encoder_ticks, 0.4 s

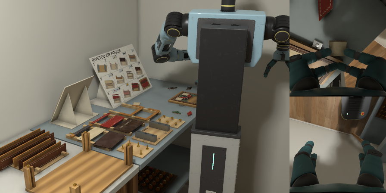R joints 29 86 -41 143 78 -85 -35, 305 -276 195, 0 0 -100, 0 100 0, 112, tips 19 -66 131, 19 66 131, -19 66 131, -19 -66 131. L joints 41 28 -68 91 -127 88 -21, 420 102 26, -8 -2 -100, 24 -97 0, 23, tips 19 19 109, 19 -20 109, -19 -6 108, -19 5 108. Torso joints 841. Base. Camera -1571 -73 739, 90 25 -35, 27 -96 0
2379,3025,1576,3670,2936,1076,1655,112,19,-66,131,19,66,131,-19,66,131,-19,-66,131,2519,2372,1277,3084,598,3044,1811,23,19,19,109,19,-20,109,-19,-6,108,-19,5,108,841,0,0,2048

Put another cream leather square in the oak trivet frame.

2379,3023,1576,3668,2935,1074,1654,112,19,-66,131,19,66,131,-19,66,131,-19,-66,131,2488,2509,1204,3286,589,3037,1627,8,19,16,106,19,-14,105,-19,-1,104,-19,1,104,841,0,0,2048
